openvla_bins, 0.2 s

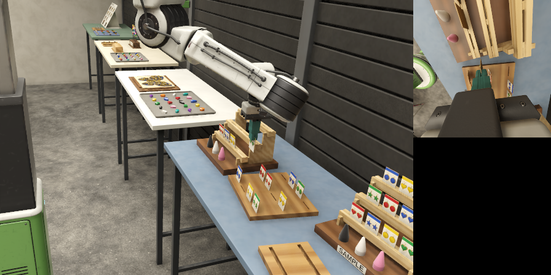R 163 -6 1392, -7 89 44, 96 -7 28, 1. Base. Camera 671, 5 -92 -38

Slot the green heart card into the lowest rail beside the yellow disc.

109 122 152 134 122 128 0 128 128 128
